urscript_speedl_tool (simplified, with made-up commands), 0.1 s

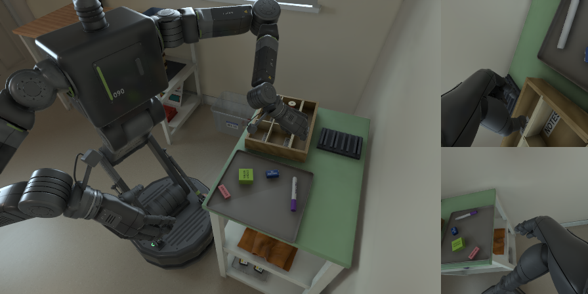R -185 535 304, 34 71 62, 70 26 -67, 96, tips 15 -12 123, 21 106 124, 4 106 125, -13 107 122, -28 104 102. L 236 667 646, 32 87 38, -77 0 64, 22, tips 15 -21 124, 15 -72 126, 7 -44 74, -10 -40 66, -21 -40 59. Base. Camera 1565, -4 74 67, 100 5 0

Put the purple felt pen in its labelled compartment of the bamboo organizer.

right: speedl(in_tool([0.000, 0.000, 0.000, 0.00, 0.00, 0.00]), a=5)
right: rq_move(0)
right: set_thumb([0.000, 0.000, 0.000])
right: set_index([0.000, 0.000, 0.000])
right: set_middle([0.000, 0.000, 0.000])
right: set_ring([0.000, 0.000, 0.000])
right: set_little([0.000, 0.000, 0.000])
left: speedl(in_tool([0.176, -0.103, -0.099, -0.22, 0.00, -0.38]), a=5)
left: rq_move(198)
left: set_thumb([0.000, 0.000, 0.000])
left: set_index([0.000, 0.000, 0.000])
left: set_middle([0.000, 0.000, 0.000])
left: set_ring([0.000, 0.000, 0.000])
left: set_little([0.000, 0.000, 0.000])
set_base([0.000, 0.000, 0.00])
